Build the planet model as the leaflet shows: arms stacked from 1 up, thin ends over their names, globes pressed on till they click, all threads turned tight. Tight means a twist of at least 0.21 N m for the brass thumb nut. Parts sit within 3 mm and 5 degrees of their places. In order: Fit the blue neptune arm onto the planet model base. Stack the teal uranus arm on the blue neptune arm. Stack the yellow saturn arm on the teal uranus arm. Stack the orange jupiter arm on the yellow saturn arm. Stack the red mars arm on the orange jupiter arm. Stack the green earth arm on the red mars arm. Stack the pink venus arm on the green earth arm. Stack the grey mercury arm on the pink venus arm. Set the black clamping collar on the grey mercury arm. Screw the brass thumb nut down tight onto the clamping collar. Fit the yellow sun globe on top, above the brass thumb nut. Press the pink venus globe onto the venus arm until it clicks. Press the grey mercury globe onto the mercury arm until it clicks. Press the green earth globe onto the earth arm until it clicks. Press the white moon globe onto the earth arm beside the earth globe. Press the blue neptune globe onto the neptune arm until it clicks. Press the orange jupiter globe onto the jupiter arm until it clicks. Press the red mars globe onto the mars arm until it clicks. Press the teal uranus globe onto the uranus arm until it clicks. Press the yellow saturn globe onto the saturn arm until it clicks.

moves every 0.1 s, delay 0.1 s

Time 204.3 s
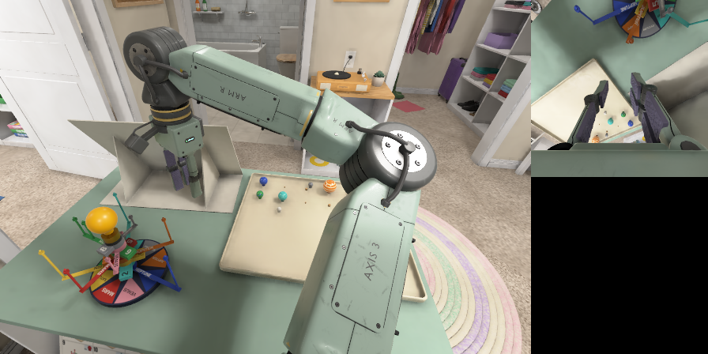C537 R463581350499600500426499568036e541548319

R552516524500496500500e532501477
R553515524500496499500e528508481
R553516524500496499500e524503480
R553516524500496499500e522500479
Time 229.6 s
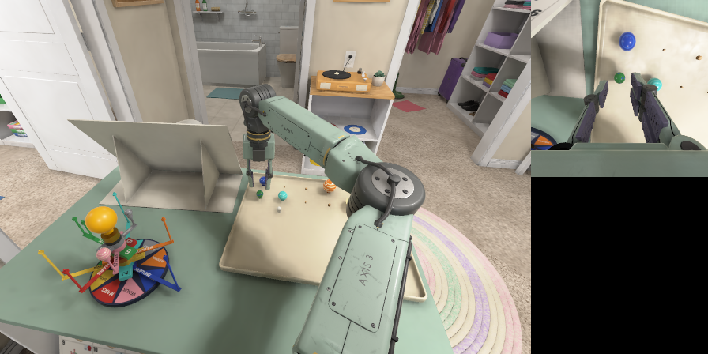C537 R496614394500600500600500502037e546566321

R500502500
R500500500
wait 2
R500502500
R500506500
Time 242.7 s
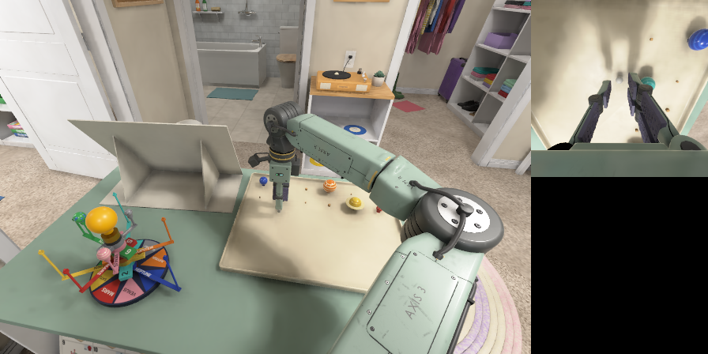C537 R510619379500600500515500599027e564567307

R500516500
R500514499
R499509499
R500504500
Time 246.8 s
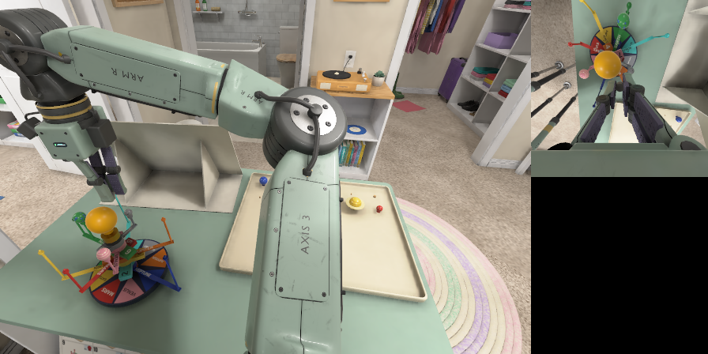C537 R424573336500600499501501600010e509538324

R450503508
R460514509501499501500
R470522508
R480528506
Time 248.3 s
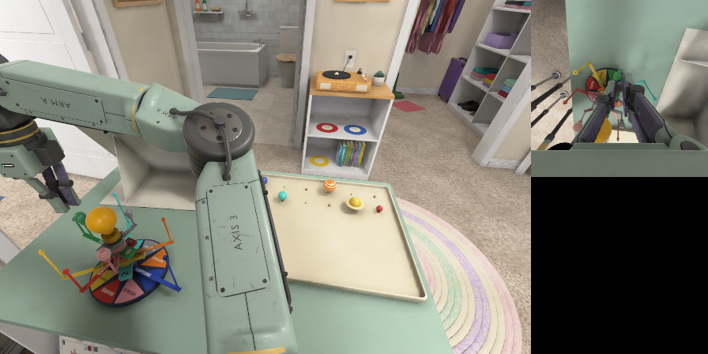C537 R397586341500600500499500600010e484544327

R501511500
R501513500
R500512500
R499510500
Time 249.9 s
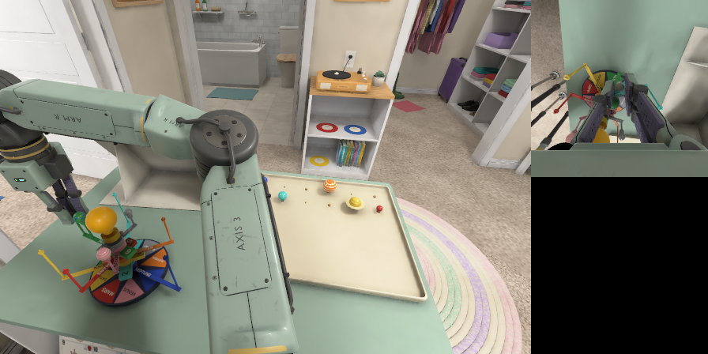C537 R397593341500600500498500600021e485548328

hold
R500494500
R500488500
R503477499
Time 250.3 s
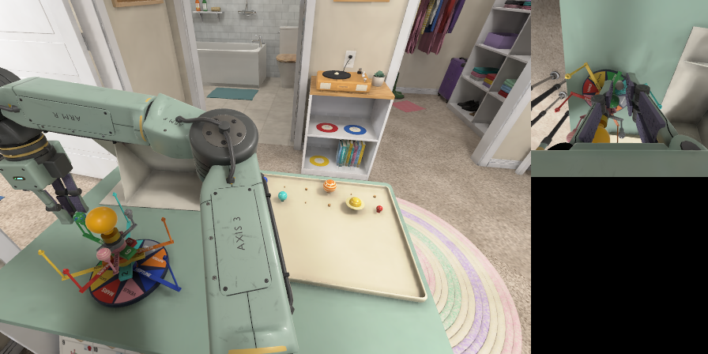C537 R397591341500600500498500600021e485547328

R509469498500500500521
R518465497
R528465495
R539469494500500499500
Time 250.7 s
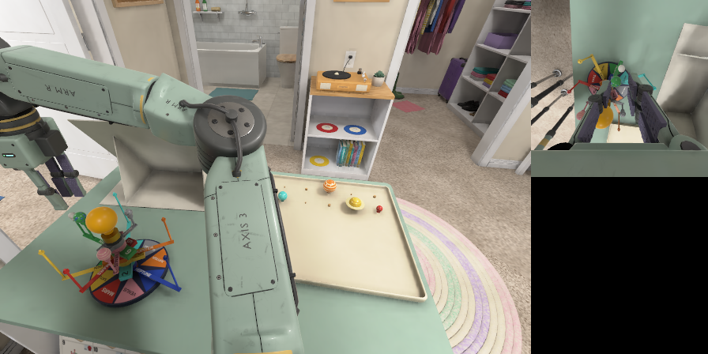C537 R402578340499600500498500600031e488542326

R548474495
R554481496
R558487498500501500500
R561492502500505500500
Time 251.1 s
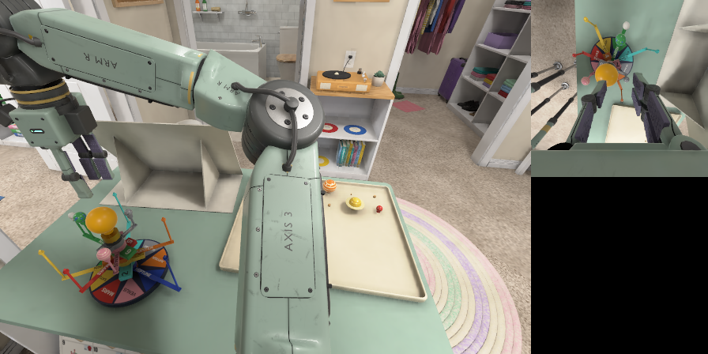C537 R420569338500600501498499600042e505536324

R562497506499509499500
R561501512499513499500
R560503517499515499500
R557504523499517499500
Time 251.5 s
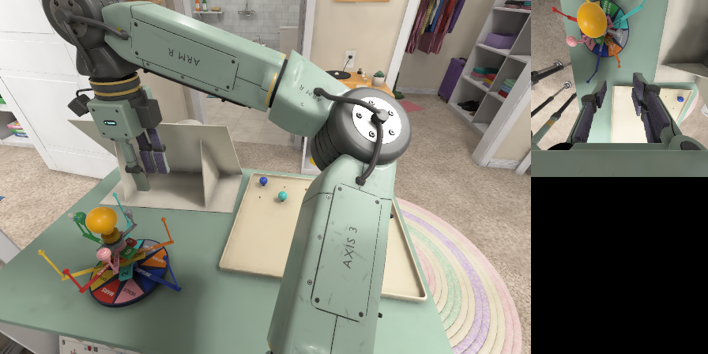C537 R449567341499600501513499599042e529537318

R555505529499519499500
R551504534499520500500
R547504539500520500500
R542504544500521499500
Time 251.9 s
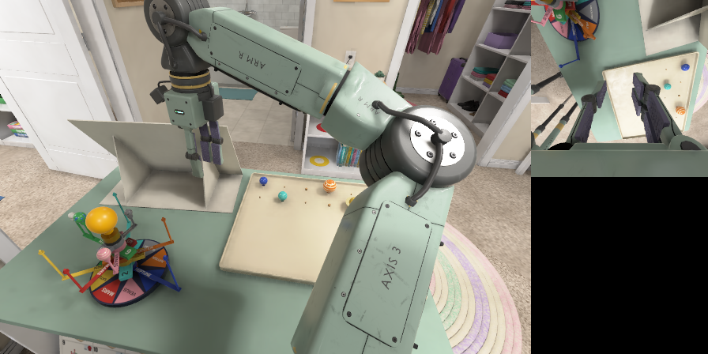C537 R472568354499600500540500592042e544540312

R537505549500521499500
R532508552501521499500
R528513553501521499500
R522518553501520500500
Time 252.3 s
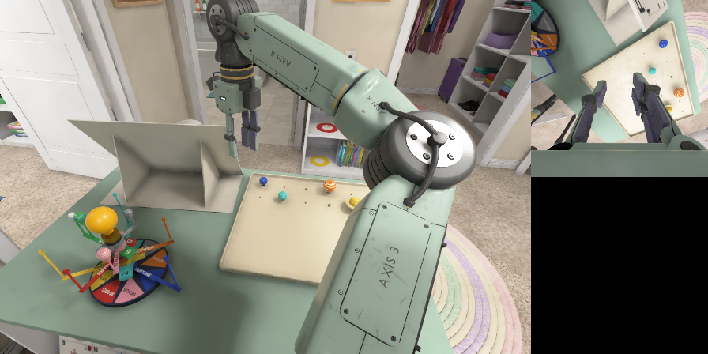C537 R486571373500600499564501577042e545541312

R519524553501520500500
R515531550501518499500
R511536544501517499500
R507540537502514499500
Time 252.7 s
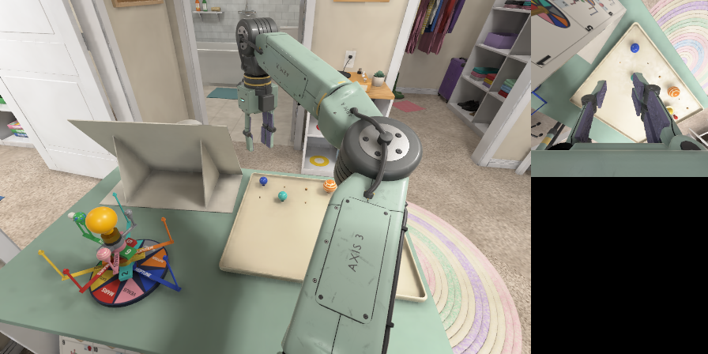C537 R496582397500600499585501553042e537547320

R504542529502512499500
R502545522501509500500
R501546516501507500500
R500540510
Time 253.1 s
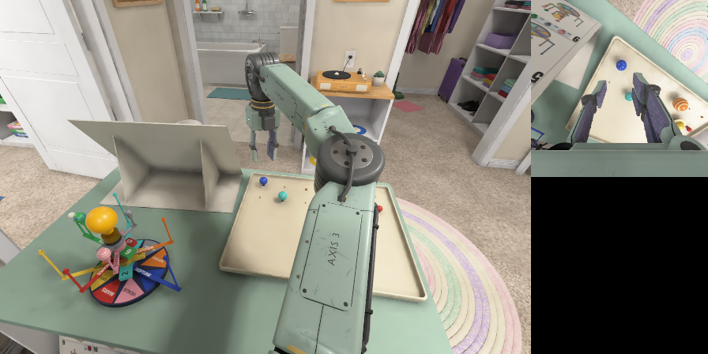C537 R498601408500600499592501538042e531556326

R500533505
R499521502
R499514501
hold
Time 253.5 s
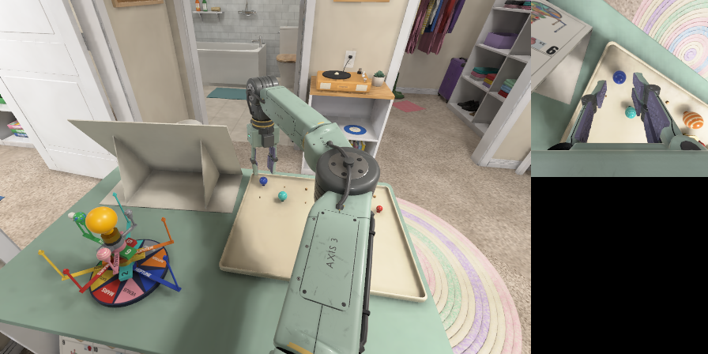C537 R498613410500600500593500536042e532563327

R500501500
R500500500
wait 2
R500503500
R500506500
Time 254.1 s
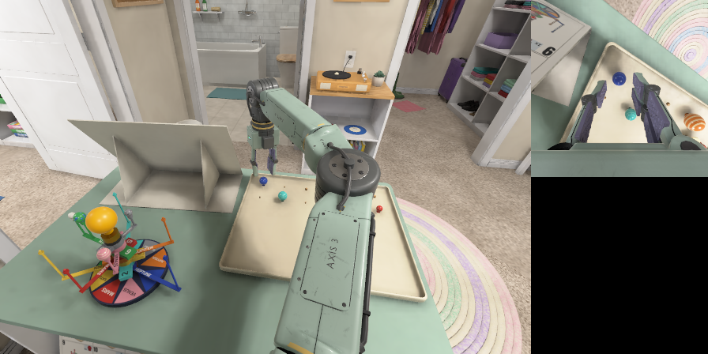C537 R498614410500600500593500536042e533563327

R500512500
R499516499
R499518499
R500516500
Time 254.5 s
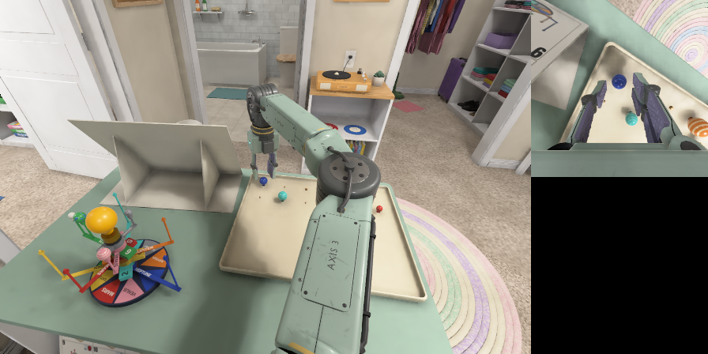C537 R498619410500600500593500536042e534566327

R501511500
R500507500
R500503500
hold
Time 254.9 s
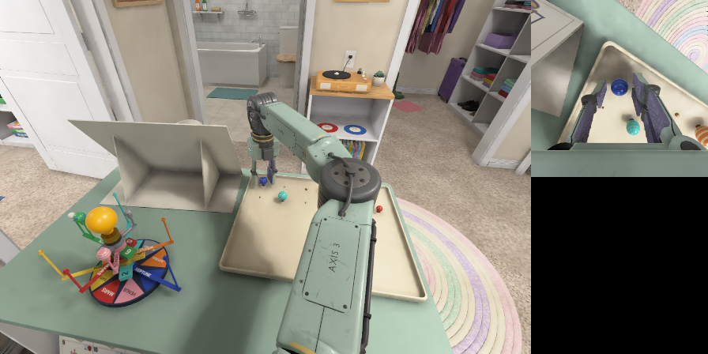C537 R498624410500600500593500536042e534568328

R500500500500500500476
hold
hold
hold
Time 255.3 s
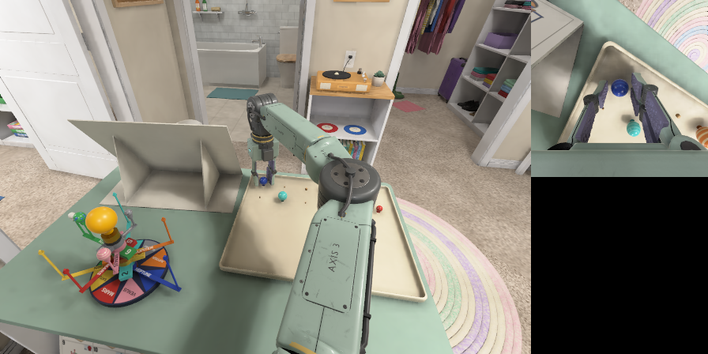C537 R498624410500600500593500536034e534568328

hold
hold
hold
R500499500500500500490
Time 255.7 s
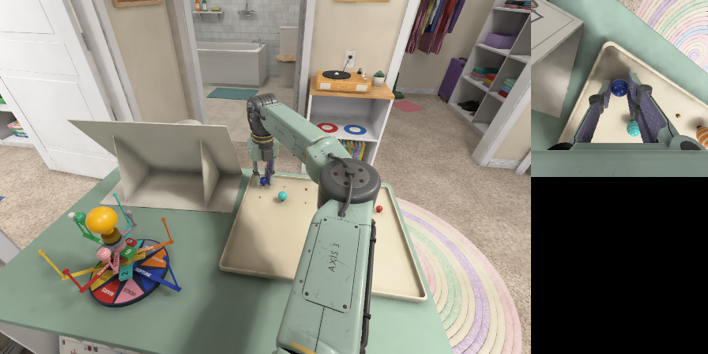C537 R498624410500600500593500536026e534568328

hold
hold
hold
hold
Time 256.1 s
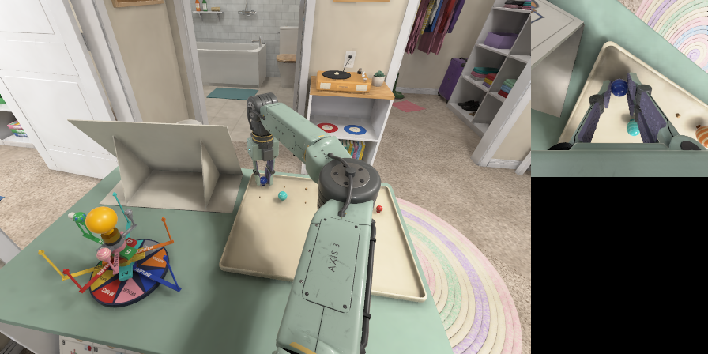C537 R498624410500600500593500536025e534568328

hold
R500496500
R501490499
R501484496
R502481490
R504480478
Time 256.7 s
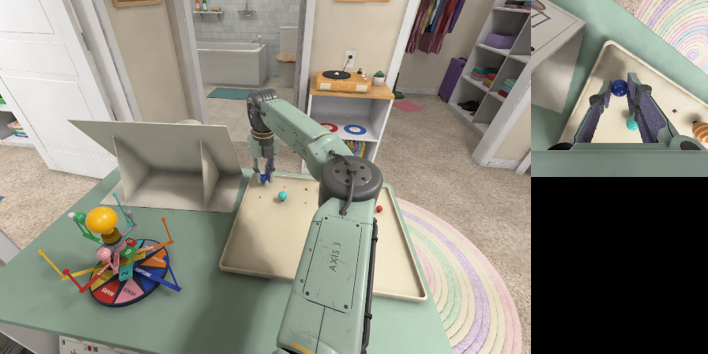C537 R498620409500600500593500536025e535566327

R505480467
R506480456
R504479448499501501500e539490471
R501480444
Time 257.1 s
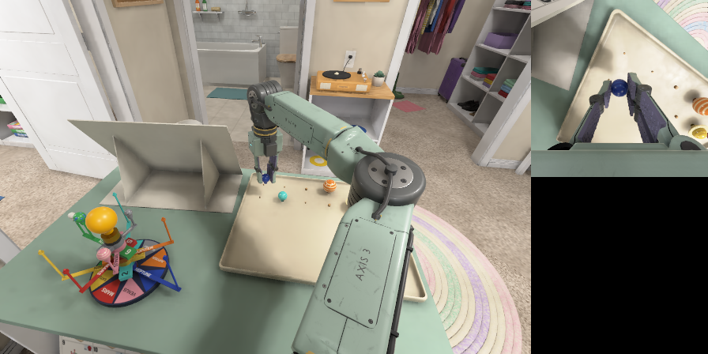C537 R500612396500600501593499536025e547560319

R498480443
R494480443498501500500
R489481444
R484482446
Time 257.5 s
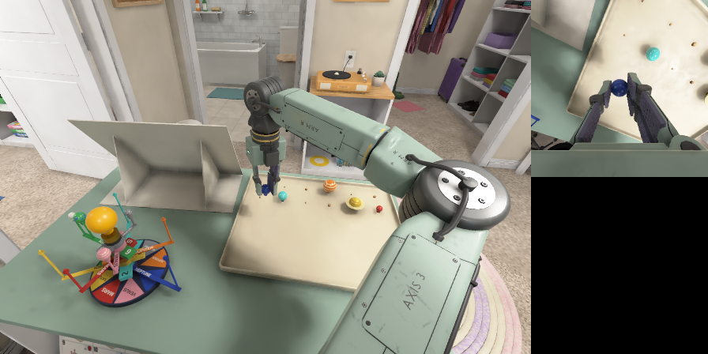C537 R500603372500600501594500535025e561555306

R480482447
R475482449499501500500
R471481451
R466481454
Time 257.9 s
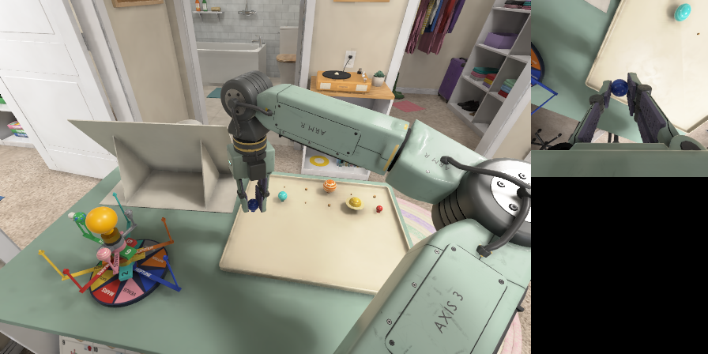C537 R491595349500600501594499534025e565548298

R463483457
R458484459499501501500e481493517
R456484462e476496523
R458488468e472499526
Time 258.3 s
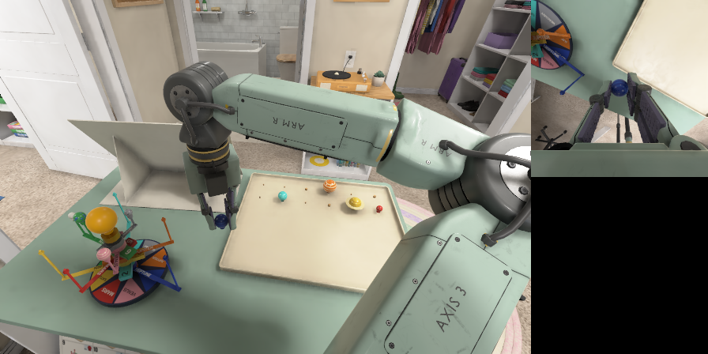C537 R476588330500600501594499533025e559542300

R461490473e470500526
R467494479e473497520
R473497485499500500500e477493513
R482500490e484498510
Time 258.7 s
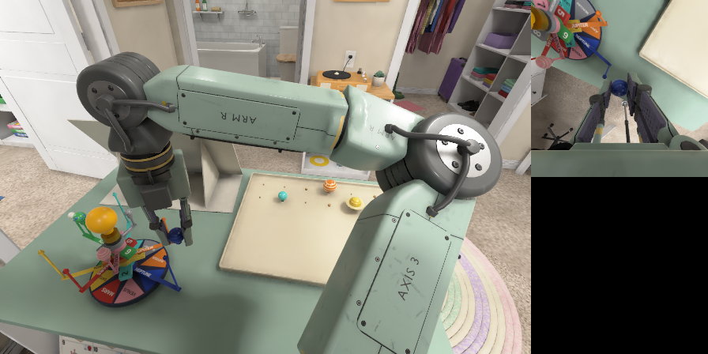C537 R460583318500600501594500533025e548540310

R490502495e491505509
R496502498e497505506
hold
hold
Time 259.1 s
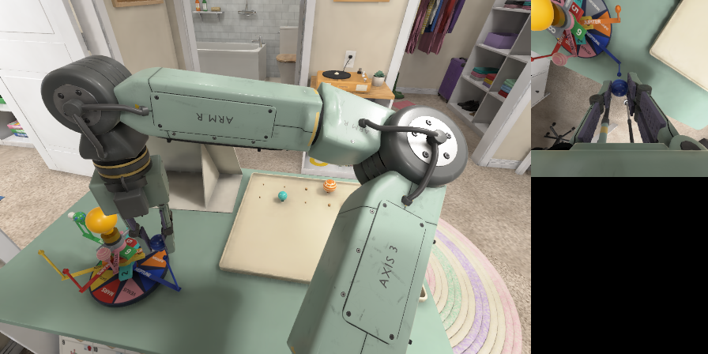C537 R454583316500600500594500533025e543540313

hold
hold
R499502502
R499505503
R499510503
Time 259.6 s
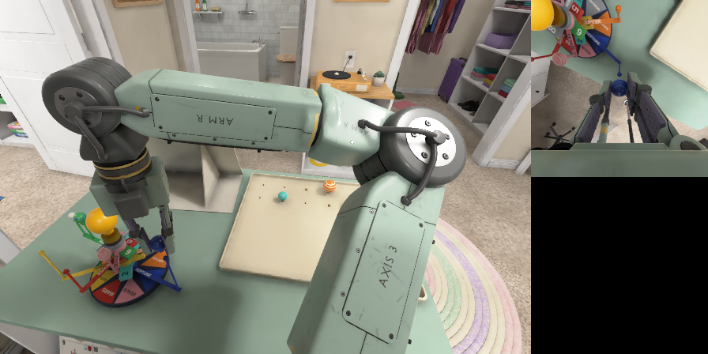C537 R454584316500600500594500533025e543541314

R499513502
R499512501
R499509501
R500508500
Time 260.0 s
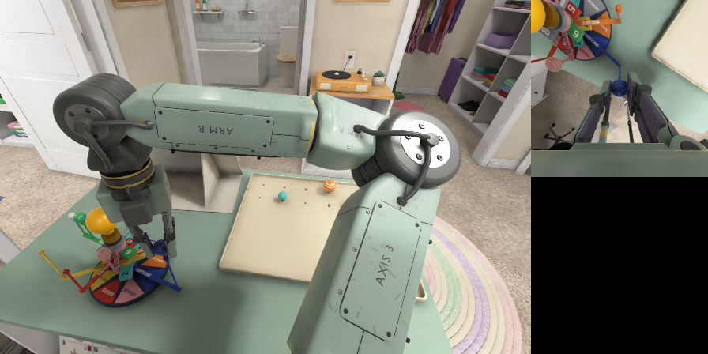C537 R454589317500600500594500533025e543542315

R500508500
R500509500
R500511500
R500513500
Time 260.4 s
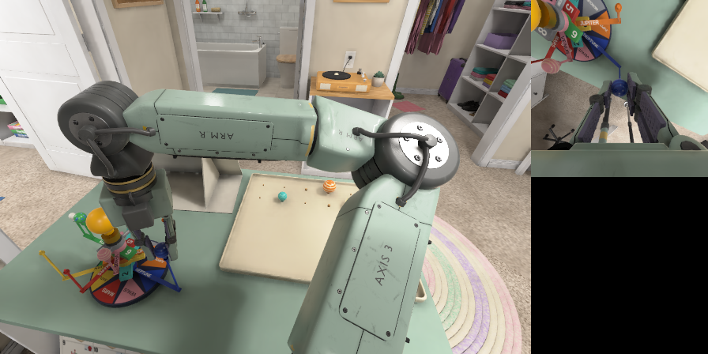C537 R454591317500600500594500533025e543543315

R499514500
R499514501
hold
hold
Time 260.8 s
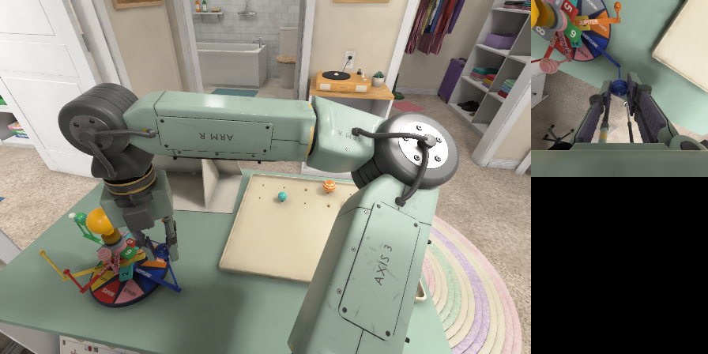C537 R454591317501600500594499533025e542543315

hold
R500505500
R500499499
R500498498
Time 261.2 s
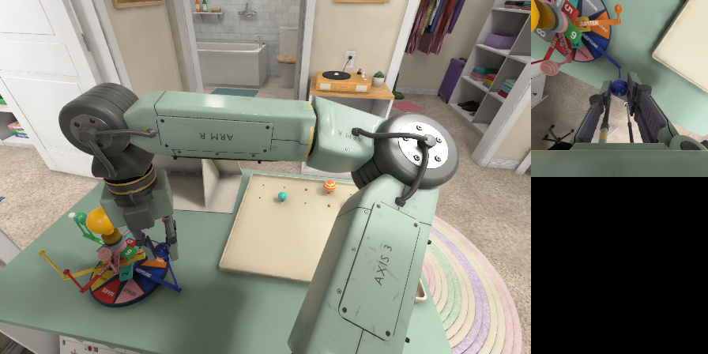C537 R454591317500600500594500533025e543543315

R499498498
R500499500
hold
R501499501
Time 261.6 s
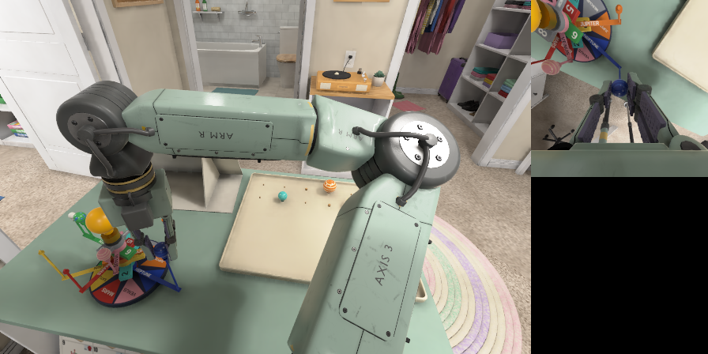C537 R453591317500600500594500533025e543543315

hold
hold
hold
R500503500
R500505500
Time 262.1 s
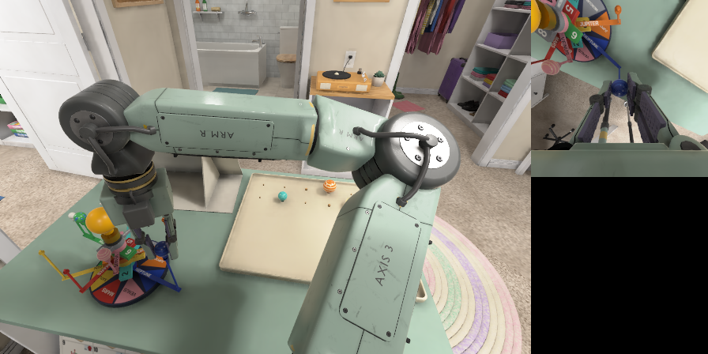C537 R454590317500600500594500533025e543543315

R500507500
R500507501
R500509501
R500510501
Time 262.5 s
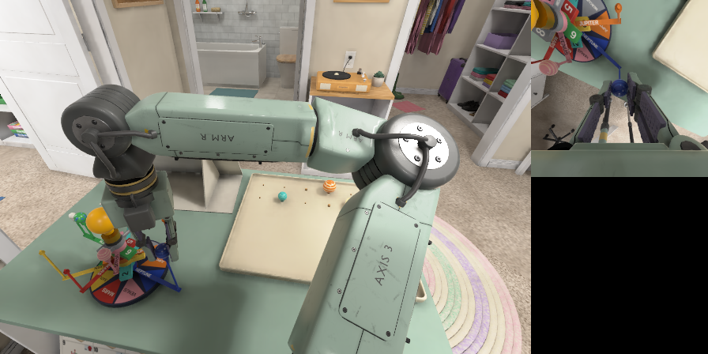C537 R454592317500600500594500533025e543543315

R500510501
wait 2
R500511501
R500512501
R500513501
R500514501
hold
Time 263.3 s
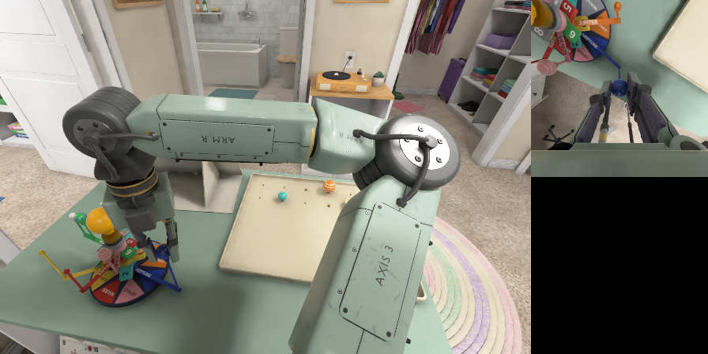C537 R454592317500600500594500533025e543544315

hold
R500515501
R500516501
R500517501
R500518501
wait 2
R500518501
R500519501
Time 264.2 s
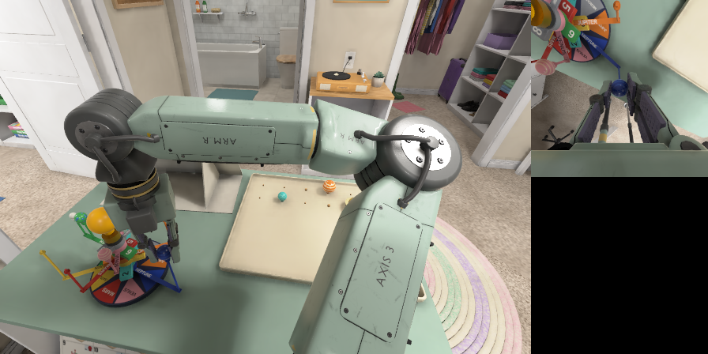C537 R454593317500600501594500533025e543544315

R500519501
R500520501
hold
hold
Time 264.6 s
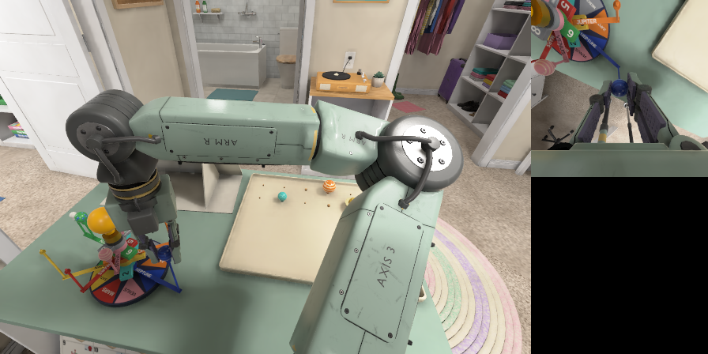C537 R454593317500600501594500533025e544544315

hold
R498514501
R498508501
R498500501
R500493500
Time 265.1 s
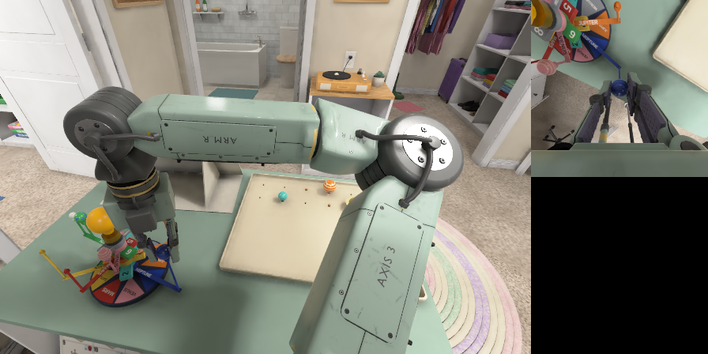C537 R454592317499600501595500533025e544543315

R500486499e497497500
R500481498
R500484497
R501490496
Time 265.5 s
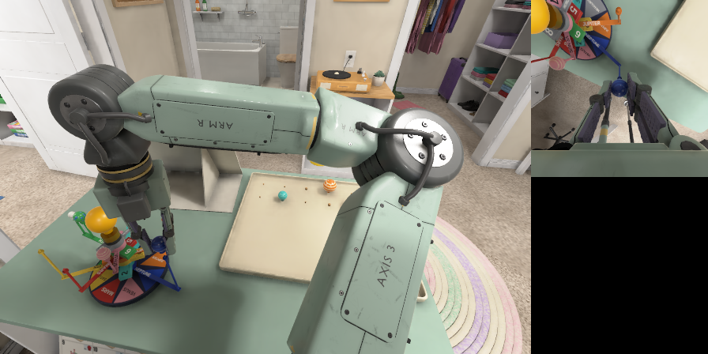C537 R454585316500600500594500533025e543541314

hold
R500499499
R500500500
hold
hold
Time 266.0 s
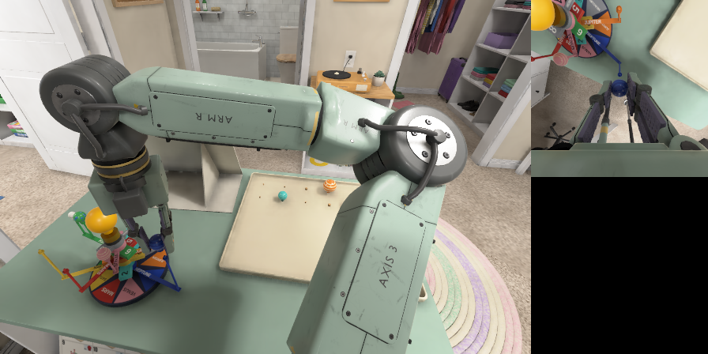C537 R454583316500600500594500533025e543540313

hold
R500503501
R499506503
R499511503
R499513502
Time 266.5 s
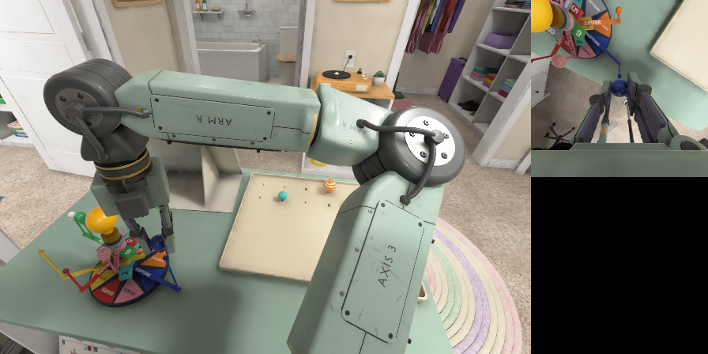C537 R454584316500600500594500533025e542540314

R499512501
R500510501
R500508501
R500508500
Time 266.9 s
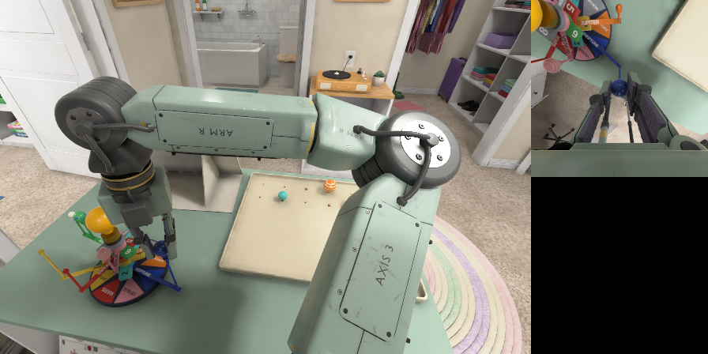C537 R454590317500600500594500533025e543542314

R500508500
R500511500
R499513500
R499514500
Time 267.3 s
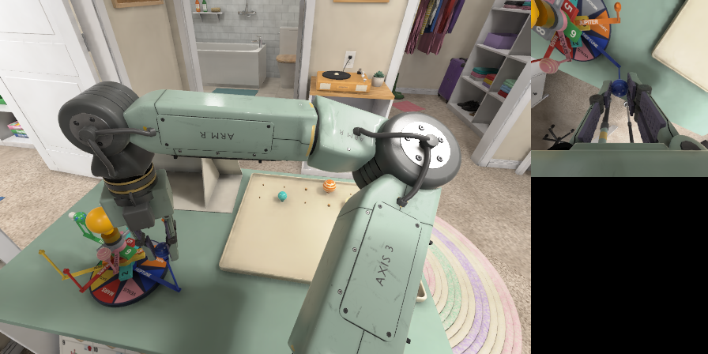C537 R454591317500600500594500533025e543543315

hold
hold
R498505501
R498498501
R499498500
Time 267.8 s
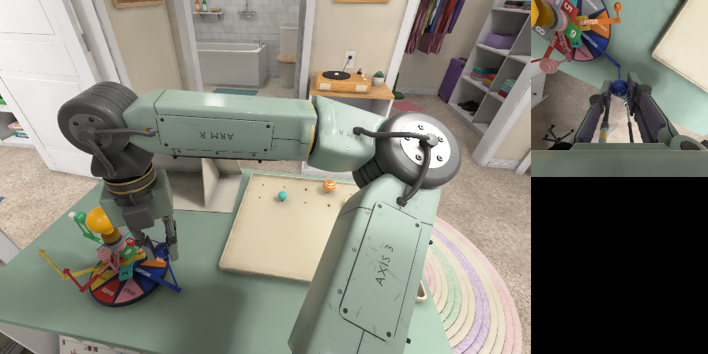C537 R454590317500600500594500533025e543542315

hold
hold
R500499500
hold
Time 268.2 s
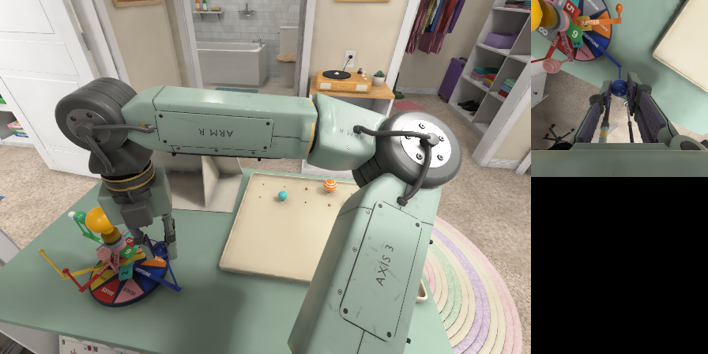C537 R454590317500600500594500533025e543542314

R500501500
R500503500
R500504500
R500503500
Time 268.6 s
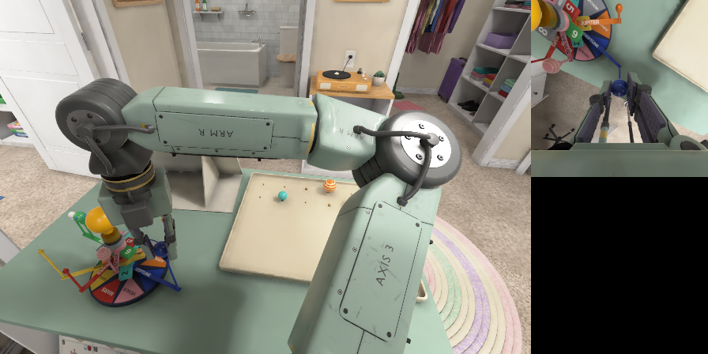C537 R454590317500600500594500533025e543542314

R500504500
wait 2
R500503501
hold
R501503500
R501503499
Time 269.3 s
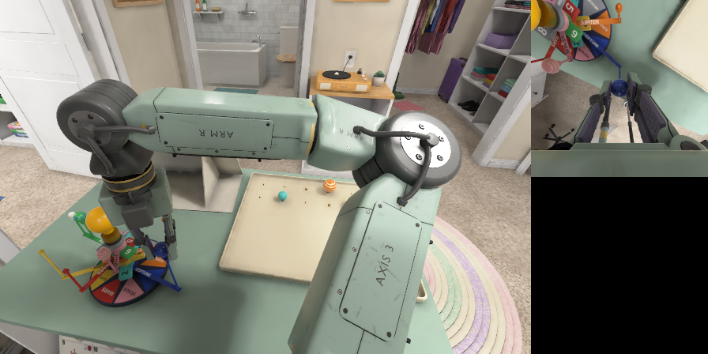C537 R454590317500600500594500533025e543542315

R500503499
R499503499
R499503500
hold
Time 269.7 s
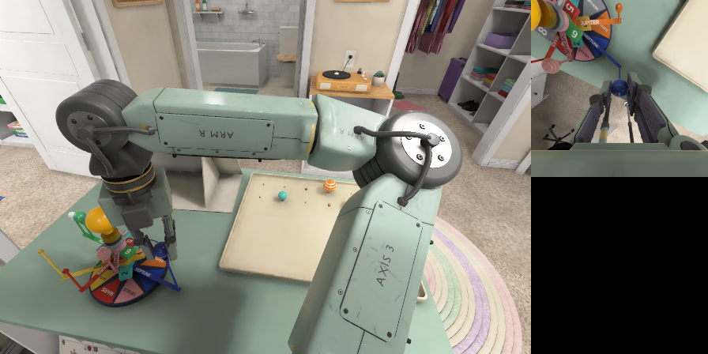C537 R454590317500600500594500533025e543542314

R499504500
R499503501
R499503502
hold
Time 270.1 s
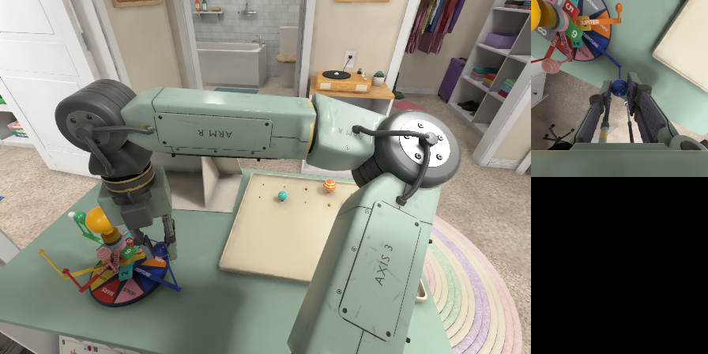C537 R453590317501600500594500533025e543542315

R501503501
hold
R501503501
R502503501
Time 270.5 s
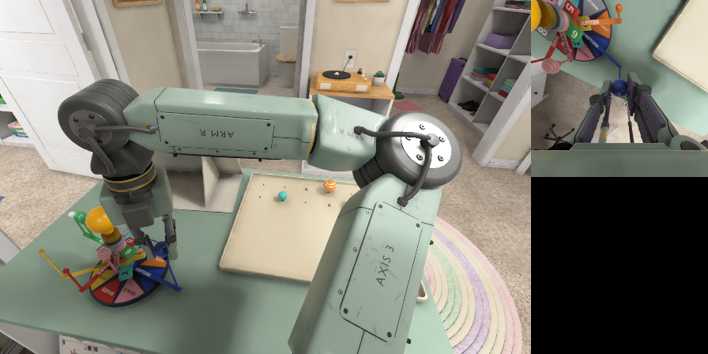C537 R454590317500600500594500533025e543542314

R502503500
R502503499
R502503498
hold
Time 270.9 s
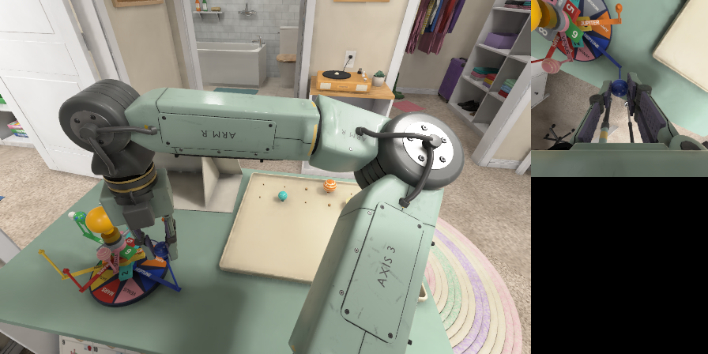C537 R454590317499600500594501533025e544543314

R502503497
hold
R500504497
R499503497
